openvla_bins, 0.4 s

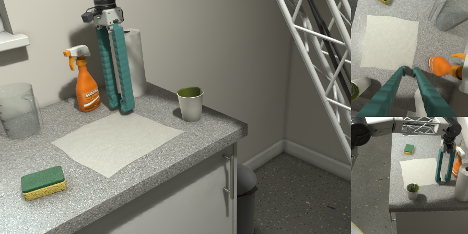R -183 -49 1159, 8 89 45, -74 -25 62, 35. Camera 1418, -7 -89 -46

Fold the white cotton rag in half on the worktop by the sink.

128 130 129 128 128 128 47
